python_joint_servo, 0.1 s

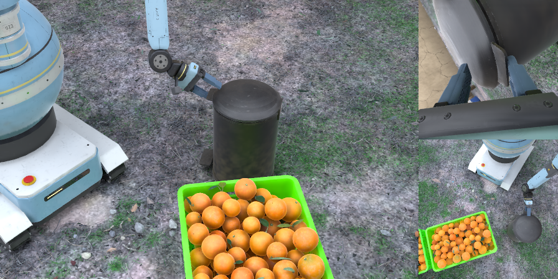R joints -77 94 -17 96 26 -55 -60, 548 531 376, 66 51 -56, -51 -25 -83, 58. Camera 1530 -606 1435, -50 57 -65, 75 66 0
arm.servo_j([-1.346, 1.637, -0.294, 1.679, 0.449, -0.966, -1.048])
arm.gripper.move(0.058)

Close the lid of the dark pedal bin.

arm.servo_j([-1.347, 1.648, -0.295, 1.669, 0.457, -0.971, -1.051])
